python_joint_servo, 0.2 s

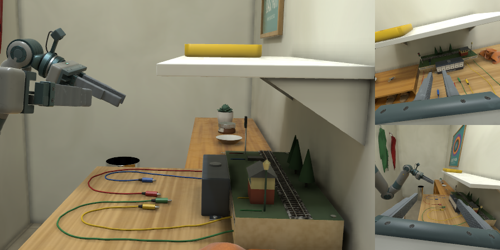R joints 6 26 17 130 -81 79 -35, 477 -187 1068, 35 93 -15, 93 -36 -5, 128. L joints 8 17 5 141 -154 82 -1, 587 265 1006, 88 -21 -43, -26 -96 -5, 32. Torso joints 737. Camera 587 -821 1135, 16 97 -18, 99 -16 1
right.servo_j([0.098, 0.456, 0.295, 2.264, -1.411, 1.372, -0.609])
right.gripper.move(0.128)
left.servo_j([0.131, 0.303, 0.096, 2.463, -2.682, 1.434, -0.009])
left.gripper.move(0.032)
torso.move(0.737)

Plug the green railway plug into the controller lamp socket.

right.servo_j([0.098, 0.456, 0.295, 2.265, -1.410, 1.372, -0.608])
left.servo_j([0.206, 0.217, -0.032, 2.453, -2.834, 1.577, 0.040])
